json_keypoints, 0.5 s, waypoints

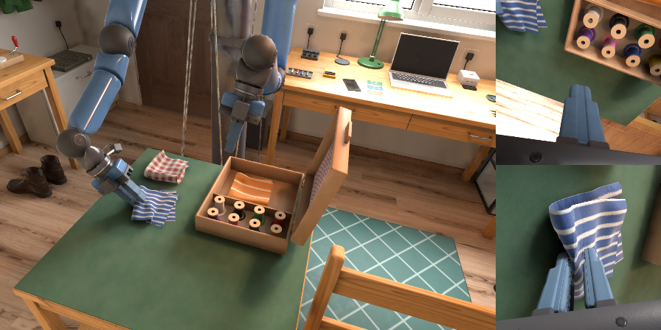R 569 -52 807, -14 60 -79, -30 74 61, 16. L 516 195 1022, 38 -13 -92, -8 98 -18, 0. Base. Camera 1122 377 1465, -77 -17 -62, -28 96 8
{"right": {"points": [586.2, -123.8, 902.0, 574.6, -65.7, 796.1, 563.9, -39.1, 818.1]}, "left": {"points": [471.4, 210.5, 1132.1, 515.6, 204.5, 1020.3, 517.3, 184.9, 1023.8]}, "base": [0.0, 0.0, 0.000]}

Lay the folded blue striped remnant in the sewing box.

{"right": {"points": [588.0, -130.7, 919.2, 575.4, -72.0, 813.8, 564.9, -45.5, 836.0]}, "left": {"points": [471.5, 210.5, 1132.1, 515.6, 204.6, 1020.2, 517.3, 184.9, 1023.8]}, "base": [-0.1, 0.0, 0.000]}
